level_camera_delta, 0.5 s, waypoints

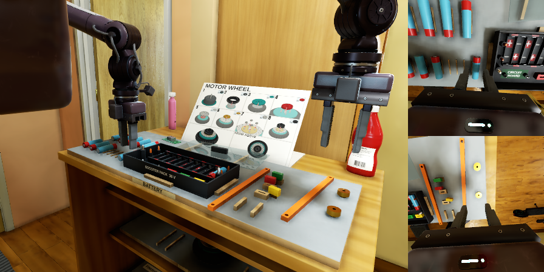R 248 123 436, 0 100 0, 81 0 -59, 40. L -208 219 697, 0 100 0, 78 0 -63, 31. Base. Camera 280, 1 26 96, 100 -3 0

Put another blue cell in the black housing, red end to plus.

R500500500 L499527499500500500500 B500500500
